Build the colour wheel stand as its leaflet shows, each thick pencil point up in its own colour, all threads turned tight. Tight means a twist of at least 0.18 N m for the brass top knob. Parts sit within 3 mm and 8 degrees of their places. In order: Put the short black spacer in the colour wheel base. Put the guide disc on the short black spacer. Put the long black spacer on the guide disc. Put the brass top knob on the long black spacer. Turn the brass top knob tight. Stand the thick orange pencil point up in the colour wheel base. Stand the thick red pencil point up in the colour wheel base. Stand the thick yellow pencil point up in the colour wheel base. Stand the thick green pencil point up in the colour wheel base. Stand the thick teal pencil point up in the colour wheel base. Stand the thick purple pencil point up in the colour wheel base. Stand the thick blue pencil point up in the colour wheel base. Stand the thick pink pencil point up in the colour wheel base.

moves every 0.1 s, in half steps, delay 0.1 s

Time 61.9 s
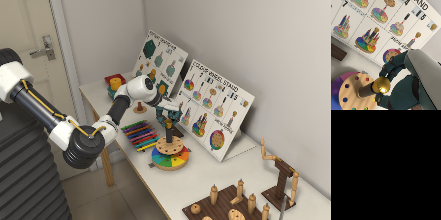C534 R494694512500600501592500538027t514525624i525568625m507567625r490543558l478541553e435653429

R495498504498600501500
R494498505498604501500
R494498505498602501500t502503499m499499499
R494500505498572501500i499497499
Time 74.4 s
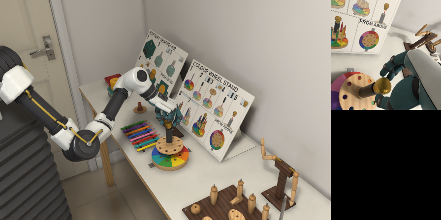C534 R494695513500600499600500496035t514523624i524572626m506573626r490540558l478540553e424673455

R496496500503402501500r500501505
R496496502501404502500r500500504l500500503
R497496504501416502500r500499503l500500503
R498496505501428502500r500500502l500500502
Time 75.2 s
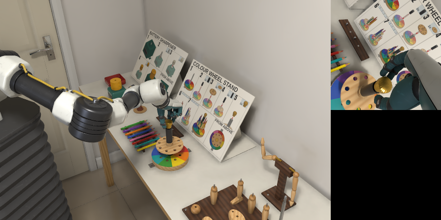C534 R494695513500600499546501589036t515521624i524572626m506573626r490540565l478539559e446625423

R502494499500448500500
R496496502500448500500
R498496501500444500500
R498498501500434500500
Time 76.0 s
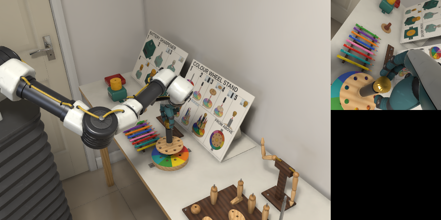C534 R495694512500600500459500591035t515522624i524571625m506572625r490540566l478539559e446643438

R495496503498430501500t500505500i500498500m500498500r500500499
R496496500497468499500t501510498i500494499m500495499r500500497l500500498
Rt501516496i499492498m500492497l500500497
R497496495497504499500m500494498r500500497
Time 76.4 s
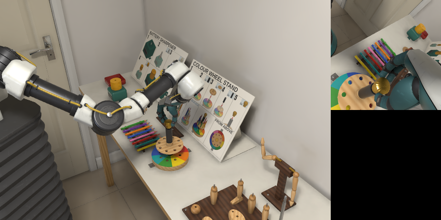C534 R495694513500600501427499569027t516525624i524567625m506567624r490540564l479539558e447649457

R498498496497534499500t501516496i499492499m500495499r500500497l501501498
R498498496497570499500r500500497l501501498
R497496495499590498500r500500497l501501498
R496496495499590498500i499492498r500500497l500500498
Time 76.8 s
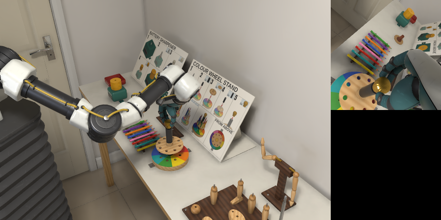C534 R495694513500600499451500587025t514527624i524567625m506566624r490540560l479540555e447648449

R496498497499586498500t503513497l500500498
R497498499502578499500t504510497i499494498m500495498r500501498l500500498
R497498499502566499500t504509498i499495499m500496499l500501498
R496498500499558498500t504508498m500497499
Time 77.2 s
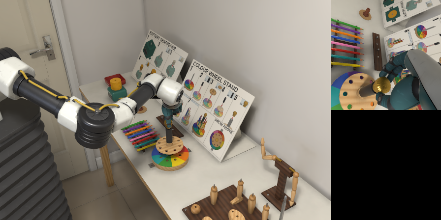C534 R495694513500600500505500600025t514527624i524567625m506567624r491540558l479540552e446634428

R496498500499556498500t503509498i499494499m500496499r499501499
R496498500500554500500i499493498l500501499
R494498501500556500500r499501499
R494498501500558500500r500502499
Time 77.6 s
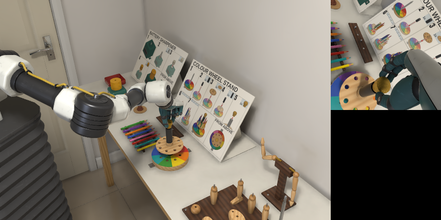C534 R494694513499600500542500591025t515527624i524568625m506567625r490541557l478542551e447622423

R494498501499562498500
R494498501499566498500t504511498
R496498502499574498500
R496498502499582498500i498493498m500495498
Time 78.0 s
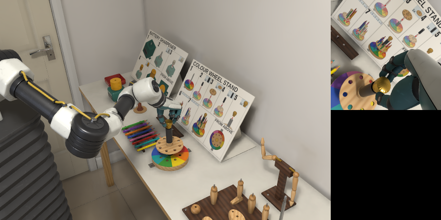C534 R494694513500600500577500564025t515527624i524568625m506567625r490543556l478542551e441637423

R497498504499592498500t503510498m500496499
R497498504500602500500t502509498
R497498504500610500500t502508498i499494499m500497499
R497498504497616499500m500498499
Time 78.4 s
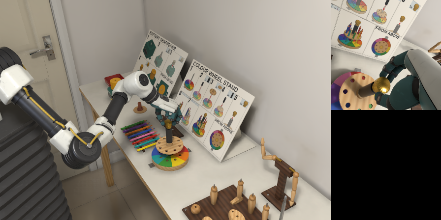C534 R494694513499600501600501505025t516527624i523568625m506566625r490543556l478542551e429667442

R495498504496606500500
R495496504497566499500
R497496504497526499500
Rt503508498i499493498m500495499
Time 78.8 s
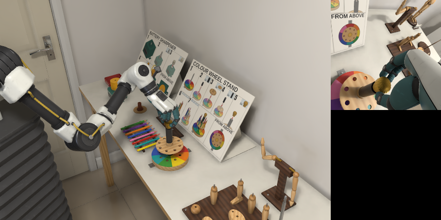C534 R494694513500600500586501449026t515527624i523568625m506567625r490543556l478542551e422675469

Rt503509498
Rt502508498
Rt501504499i500497499m500498499
Rt500499500i500501500m500501500
R498498501502468499500t500497500i500503500m500503500
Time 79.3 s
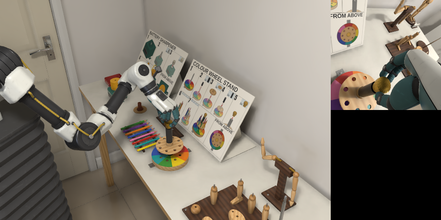C534 R494694513499600499586500449026t515527624i524568625m506567625r490543556l478542551e422675470

R500498500502422499500t500496500i500503500m500504500
R500496496499394498500
R500494496499388498500m500501500r500500501l500500501
R498494496502394499500t500498500r500498504l500498504
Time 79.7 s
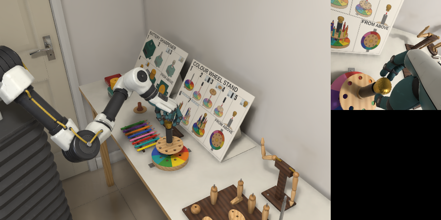C534 R494695513500600499600500499034t515523624i524572625m505571625r490543556l478542551e424673454

R496496500503400501500m501501500r500499503l500499503
R495496503501406502500r500498506l500499504
R497494504501418502500r500500504
R498494505503430501500r500500504l501498504
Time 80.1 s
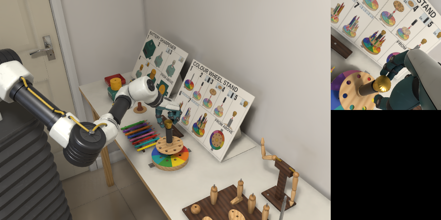C534 R494695512500600499578501563036t515522624i524572625m506572625r490541561l478541555e437648426

R500496504503438501500r500500502
R502496504503440501500r500500502l501499503
R503496501500444500500
R503496501500448500500r500499501
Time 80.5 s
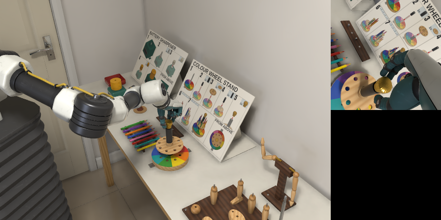C534 R494695513500600500544500590036t515522624i524572625m506572625r490541565l479539559e447622423

R498496501500448500500r500499501
R498496501500448500500
R498496501500442500500
R498498501500432500500
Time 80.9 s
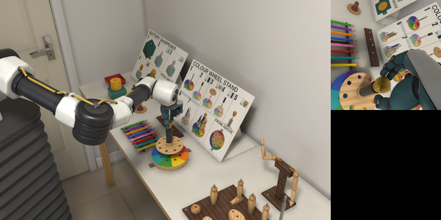C534 R494695512500600499510501599036t515522624i524572625m506572625r490540566l479539559e446629425

R498496501500422500500
R496498502500414500500t500502500
R497498504500406500500t500507499i500497499m500497499r500500499l500500499
R497498504500408500500t500501500i500499500m500499500r500500501l500500501
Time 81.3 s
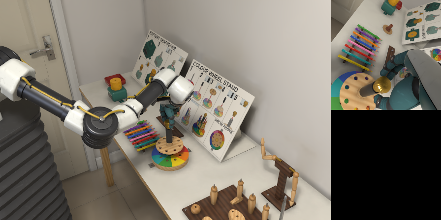C534 R495695513500600501456500590035t515523624i524572625m506572625r490540566l479539559e446644439

R496496502498438501500t500505499i500497500m500497500r500500499l500500499
R496496500t500497501i500497501m500497501r500500501l500500501
Rm500496501
R498496496499508498500t500504500i499500500m500499500r499500500l501500500
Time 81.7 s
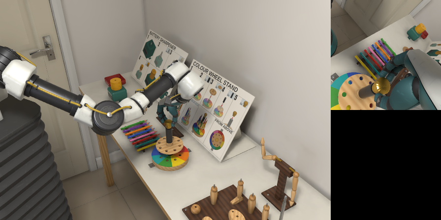C534 R494694513499600501427499569030t516523624i524568625m506569625r490540566l479539559e447649457

R500498496499540498500t501514497i499495498m500495498r500500497l500500498
R500498496499574498500t501520495i499492498m499493497l501500497
R496496495499590498500r500500497
R496496495500592500500t502515496i499491498r500500497l501501497
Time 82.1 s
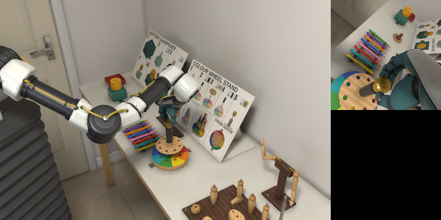C534 R495695513500600500453500588025t515527624i524568625m506567624r490540563l479539557e446648447

R496496497500586500500m500493498r500500497
R496496500500576500500t504513497r500500497l500500498
R496496500502566499500t503512497i499491498m500494498r500500497l500500498
R496496500502558499500t503511497i499492498l500500498
